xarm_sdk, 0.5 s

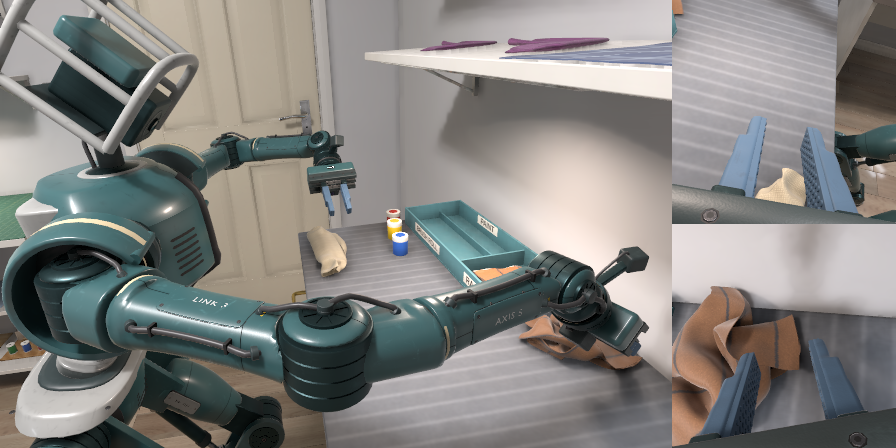R 749 -248 71, 68 24 -70, 33 -94 -1, 38. L 410 189 155, 5 -86 -50, -100 -6 0, 28. Base. Camera 303 -709 498, 10 92 -39, 99 -13 -7
right.set_servo_cartesian([749.1, -247.8, 71.1, -179.3, -45.9, 18.8])
right.set_gripper_position(296)
left.set_servo_cartesian([409.5, 189.1, 155.5, -179.5, -60.0, -87.1])
left.set_gripper_position(217)
base.move(0.0, 0.0, 0.0)

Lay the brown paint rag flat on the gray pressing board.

right.set_servo_cartesian([772.0, -241.0, 31.0, -168.7, -44.8, 3.8])
left.set_servo_cartesian([409.6, 189.2, 155.3, -179.5, -60.0, -87.1])
left.set_gripper_position(213)
